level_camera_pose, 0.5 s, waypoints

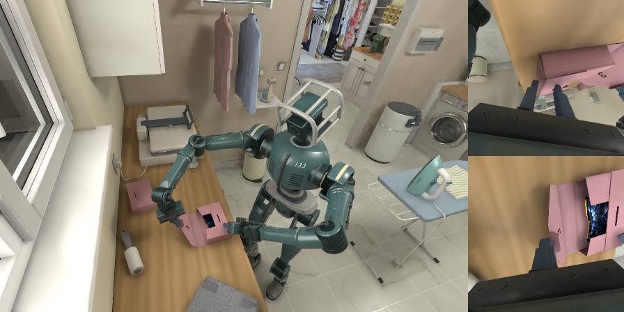R -190 941 677, 22 97 9, 90 -24 37, 0. L 45 970 703, -51 63 59, -86 -41 -31, 30. Base. Camera 1920, 4 62 79, 100 -7 0
R453735419522597509590476537000 L511743426449563559414459469030 B500500500

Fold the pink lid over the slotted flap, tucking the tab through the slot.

R463733423538591515585459535056 L511745426450564558414460469030
